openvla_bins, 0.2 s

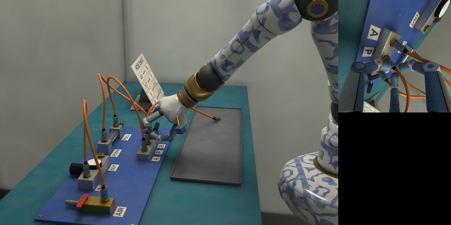R -64 57 1112, -71 60 37, -68 -73 -10, 18, tips 0 -17 133, 15 9 132, -14 8 133. Base. Camera 497, 0 -94 -34

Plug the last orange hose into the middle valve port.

134 124 125 128 128 128 32 128 128 128 128 128 128 128 128 128 128 128 128
